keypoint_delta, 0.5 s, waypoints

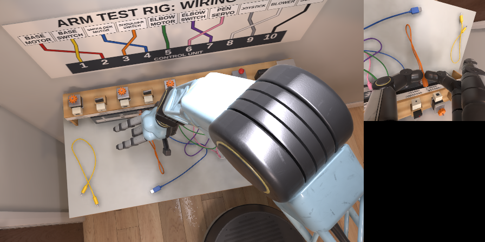R -106 989 256, -34 94 -4, -93 -34 -16, 2, tips 0 -15 158, 30 103 174, 0 11 160, -30 106 171. Base. Camera 1157, 0 96 30, 100 0 0

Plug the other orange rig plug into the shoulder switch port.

R511528559490496500499498503t500508496i500504497m500488493r500497501 B500500500
